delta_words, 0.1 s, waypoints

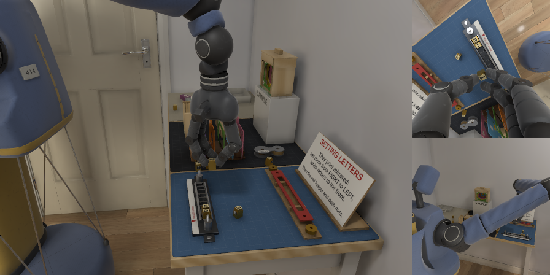R 20 351 661, 1 100 6, -88 -2 47, 5, tips 0 -15 176, 15 17 178, -15 8 176. Base. Camera 481, 0 41 91, 100 0 0

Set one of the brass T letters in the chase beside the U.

R left 19 down 64 near 40 ccw 8 close 5t500507497i500490496m500500500 B500500500
